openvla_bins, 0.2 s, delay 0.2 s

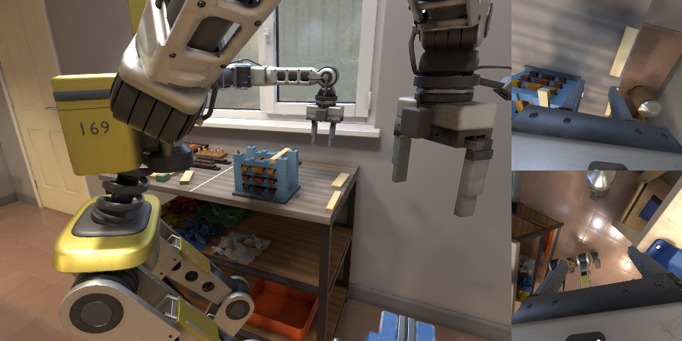R 241 25 420, 4 94 33, 21 31 -93, 110. L 221 -94 999, -1 94 35, 88 17 -44, 45. Base. Camera 402, -4 -94 -33

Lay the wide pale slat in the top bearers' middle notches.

128 128 128 128 128 128 255 150 146 143 126 130 127 104 128 128 128
